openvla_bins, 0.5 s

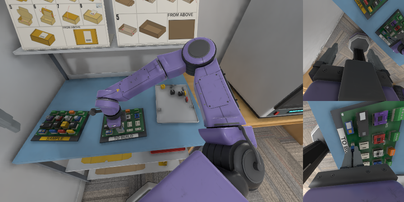R -158 136 573, 1 67 74, -14 -74 66, 8. L -397 87 274, 0 67 74, 82 -43 39, 94. Base. Head -35 48. Camera 571, 0 -67 -74

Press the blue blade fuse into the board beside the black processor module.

129 130 130 126 127 127 0 128 128 128 128 128 128 255 128 128 128 128 128
